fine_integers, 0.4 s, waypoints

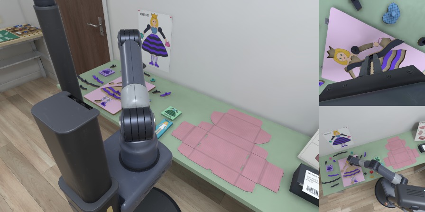R 487 445 77, 0 -1 -100, -76 -66 0, 10. Base. Camera -304 -357 763, 64 46 -61, 60 -80 2
48685,44495,7691,28510,-13009,127,1016,0,0,0

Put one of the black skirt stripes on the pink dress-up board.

44362,50541,6288,30943,-5217,15,18,-36,0,-1
